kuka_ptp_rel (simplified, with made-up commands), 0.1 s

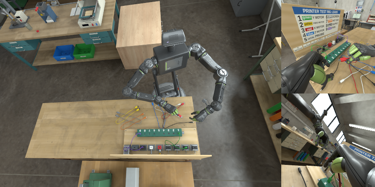R joints 57 59 -85 120 -38 -29 105, 511 -101 155, 62 42 -66, 55 38 75, 0, tips 9 49 121, 19 37 120, 6 46 63, -10 43 56, -22 42 51. L joints 80 24 -80 62 122 -57 -8, 567 -4 182, -42 -45 -79, -71 71 -3, 13, tips 16 -27 125, 15 -66 126, 7 -43 74, -10 -41 66, -21 -39 59. Torso joints 465. Base. Camera 886 -349 1492, -46 -1 -89, 26 96 -15

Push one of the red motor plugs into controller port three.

L: PTP_REL {A1 1.01, A2 -0.54, A3 -0.31, A4 0.69, A5 -0.94, A6 -0.19, A7 0.54}
L: GRIP(15.6)
